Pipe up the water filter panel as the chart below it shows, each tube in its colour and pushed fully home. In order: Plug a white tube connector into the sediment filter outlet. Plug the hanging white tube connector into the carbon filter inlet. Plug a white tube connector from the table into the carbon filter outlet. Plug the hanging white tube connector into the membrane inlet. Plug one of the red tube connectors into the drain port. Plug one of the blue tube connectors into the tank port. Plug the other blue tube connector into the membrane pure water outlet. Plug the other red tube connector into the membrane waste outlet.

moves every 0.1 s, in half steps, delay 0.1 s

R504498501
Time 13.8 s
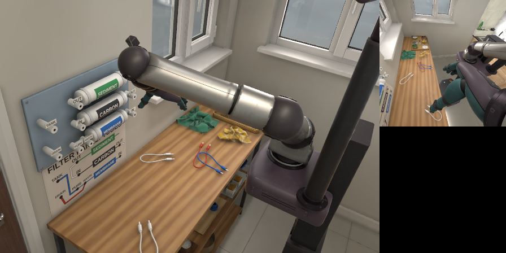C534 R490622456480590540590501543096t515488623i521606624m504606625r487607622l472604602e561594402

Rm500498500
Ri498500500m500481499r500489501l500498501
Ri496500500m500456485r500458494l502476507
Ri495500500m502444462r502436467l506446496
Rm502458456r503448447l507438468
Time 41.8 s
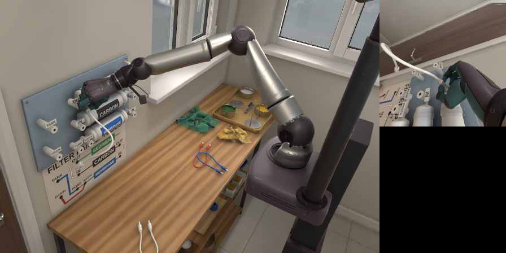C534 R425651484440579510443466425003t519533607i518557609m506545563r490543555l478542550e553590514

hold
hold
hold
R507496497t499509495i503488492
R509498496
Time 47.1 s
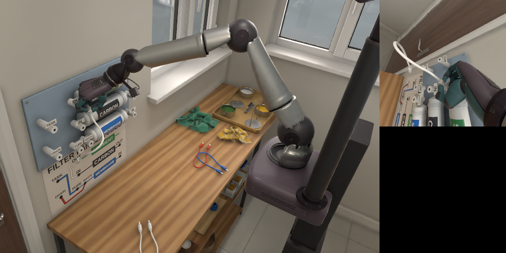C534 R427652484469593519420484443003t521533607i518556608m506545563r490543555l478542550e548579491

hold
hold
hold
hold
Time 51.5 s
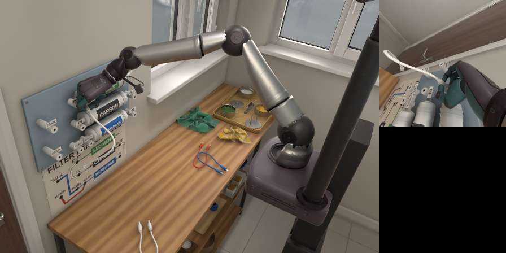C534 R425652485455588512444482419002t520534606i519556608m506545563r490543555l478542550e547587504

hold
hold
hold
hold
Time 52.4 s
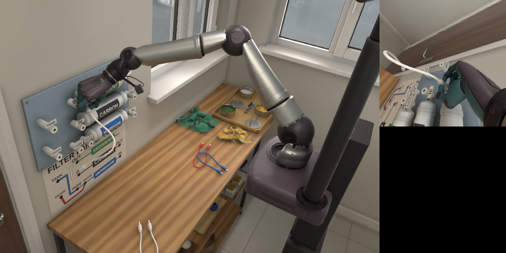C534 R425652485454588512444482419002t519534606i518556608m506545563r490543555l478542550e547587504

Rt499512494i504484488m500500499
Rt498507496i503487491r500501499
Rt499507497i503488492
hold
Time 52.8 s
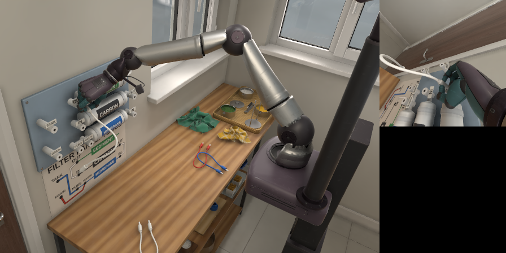C534 R426652485455588512444482419003t518533607i518557608m506545562r490544555l478542550e548587504

Rr500499500
R504496501
hold
hold
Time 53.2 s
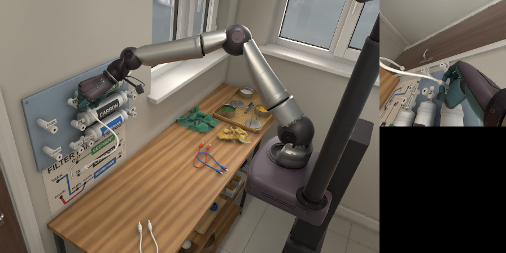C534 R426652485455588512444482419003t517533607i518557608m506545562r490543555l478542550e548587504

hold
R511498496
R516496493
R522486493498498498500
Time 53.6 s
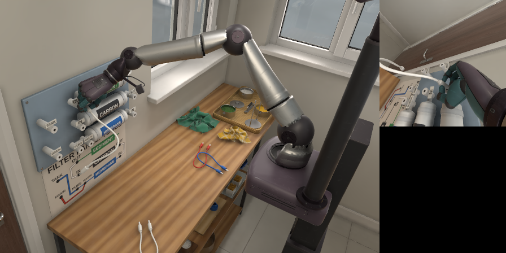C534 R426652484455588512444482419003t517533607i518557608m506545562r490543555l478542550e548587504

R522472495497498495500
R521454499494496490500
R518440502492494488500
R518434504491492486500
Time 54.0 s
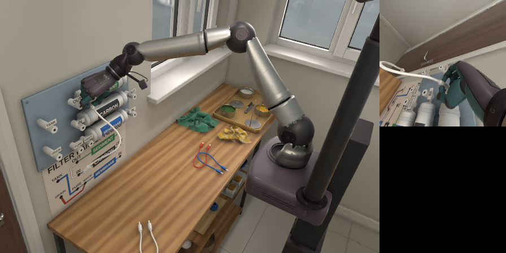C534 R429647483457590510445482418003t517533607i518557608m506545562r490543555l478542550e550584503

R515434505491492486500
R513442507492494488500
R511454507494496490500
R509470504
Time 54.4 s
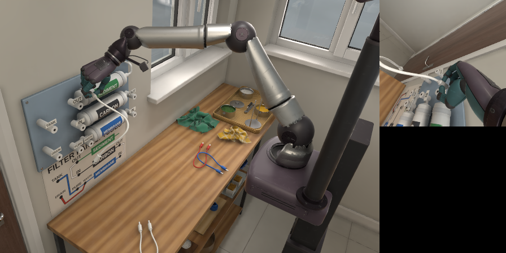C534 R431637484464593503447483417003t517533607i518557608m506545562r490543555l478542550e550583502

R508482502498498498500
hold
R504494501
hold
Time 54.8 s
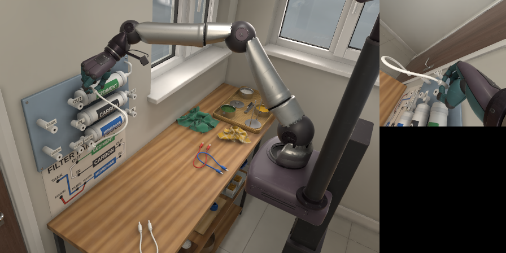C534 R432634484466594502447483417003t517533607i518557608m506545562r490543555l478542550e550583501

hold
hold
hold
R500512498495500497500
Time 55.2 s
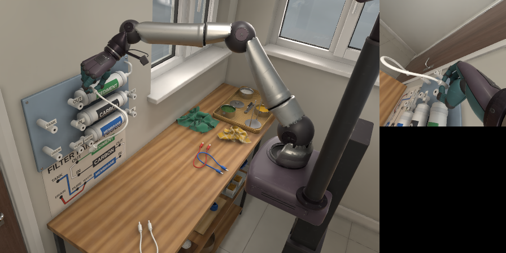C534 R432634484466594502448483417003t517533607i519557608m506545562r490543555l478542550e550583501

R498530498491500496500
R495548495487500493500
R493556496485500493500
R493560494485500493500
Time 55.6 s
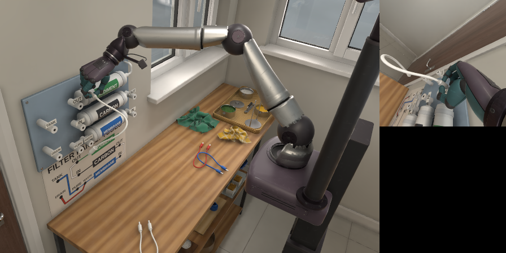C534 R431639483468595497447480418003t517533607i519557608m506545562r490543555l478542550e548586503

R493560494485500493500
R491554496485500493500
R490544498487500495500
R489528502
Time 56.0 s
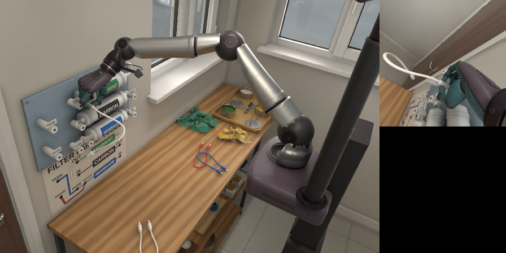C534 R429649482473596489446475420003t517533607i519557608m506545562r490543555l478542550e543593506

R490514506
R494502507
R497498505500500500500
hold
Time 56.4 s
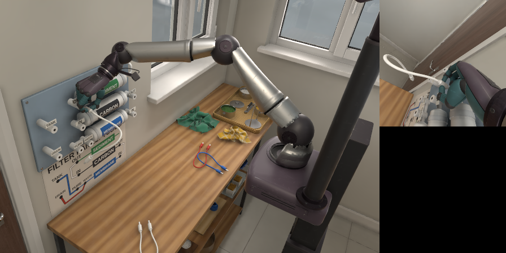C534 R427652483473595486446474420003t517533607i519557608m506545562r490543555l478542550e540597507

hold
hold
hold
hold
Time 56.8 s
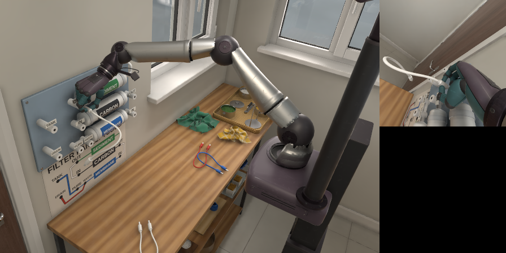C534 R427652483474596486446474420003t517533607i519557608m506545562r490543555l478542550e540597506

hold
hold
hold
hold
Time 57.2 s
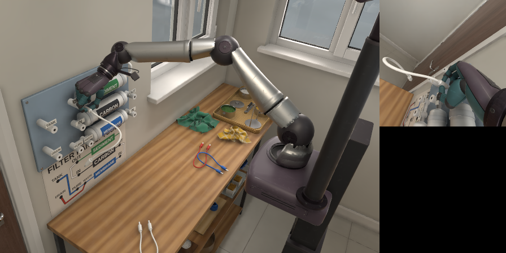C534 R427652483474596486446474420003t517533607i519557608m506545562r490543555l478542550e540597506

hold
hold
hold
hold
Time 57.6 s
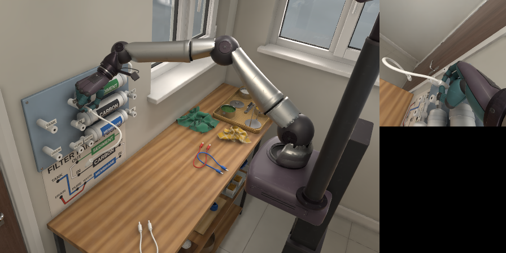C534 R427652483474596487446474420003t517533607i519557608m506545562r490543555l478542550e540597506

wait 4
R502498502
R499498504
hold
R499498504
R499498504
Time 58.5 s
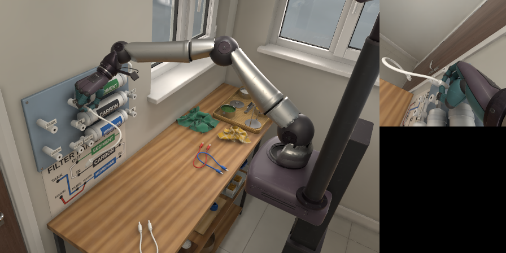C534 R426652483474596486446474420003t517533607i519557608m506545562r490543555l478542550e539598506

R499498504
R500498502
R500498502
R499496504
